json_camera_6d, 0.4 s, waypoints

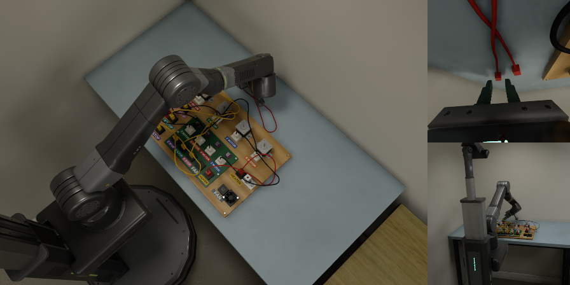R 109 -268 1398, -24 -38 89, -92 39 -8, 28. Base. Camera 1237, -7 -37 -93
{"arm": {"position": [0.109, -0.268, 1.398], "rotation": [0.315, 0.839, 0.443, -0.919, 0.387, -0.079], "gripper": 0.028}, "base": [0.000, 0.000, 0.000]}

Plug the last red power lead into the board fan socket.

{"arm": {"position": [0.109, -0.266, 1.413], "rotation": [0.316, 0.839, 0.443, -0.918, 0.388, -0.079], "gripper": 0.028}, "base": [0.000, 0.000, 0.000]}
